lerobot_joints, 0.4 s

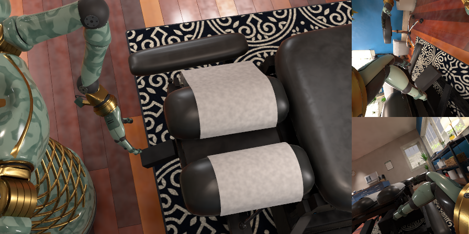R joints 130 103 -24 77 -124 89 79, 252 -355 499, 56 82 -10, 78 -49 38, 81, tips 13 -10 103, 18 89 104, 3 90 105. L joints 115 -1 21 131 -21 52 -80, 342 16 457, 59 0 -81, 0 100 0, 80, tips 13 7 104, 18 -86 105, 4 -86 106. Torso joints 290. Camera 280 -483 1638, 15 41 -90, 98 -21 6
{"right_j1.pos": 129.8, "right_j2.pos": 103.2, "right_j3.pos": -24.4, "right_j4.pos": 77.5, "right_j5.pos": -123.6, "right_j6.pos": 88.8, "right_j7.pos": 79.4, "right_grip.pos": 100, "right_thumb_x.pos": 12.6, "right_thumb_y.pos": -10.3, "right_thumb_z.pos": 103.3, "right_index_x.pos": 17.8, "right_index_y.pos": 89.0, "right_index_z.pos": 104.3, "right_middle_x.pos": 3.4, "right_middle_y.pos": 89.6, "right_middle_z.pos": 105.3, "left_j1.pos": 115.4, "left_j2.pos": -0.6, "left_j3.pos": 20.6, "left_j4.pos": 130.7, "left_j5.pos": -21.3, "left_j6.pos": 52.3, "left_j7.pos": -79.7, "left_grip.pos": 99, "left_thumb_x.pos": 13.0, "left_thumb_y.pos": 6.8, "left_thumb_z.pos": 104.1, "left_index_x.pos": 18.0, "left_index_y.pos": -85.8, "left_index_z.pos": 105.4, "left_middle_x.pos": 3.6, "left_middle_y.pos": -85.8, "left_middle_z.pos": 105.6, "t1.pos": 290.3}

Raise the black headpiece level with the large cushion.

{"done": true}
